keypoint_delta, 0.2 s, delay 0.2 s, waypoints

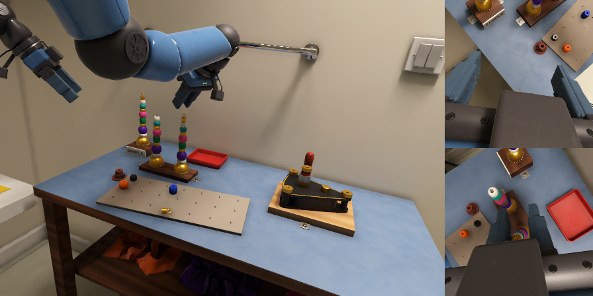R -99 175 794, -46 78 42, 67 0 74, 26. L -390 169 759, 60 77 23, 36 0 -93, 94. Camera 399, 3 36 93, 100 -10 0

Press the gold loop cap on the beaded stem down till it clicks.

R475476533539533450530533457 L500500499500500502499500502
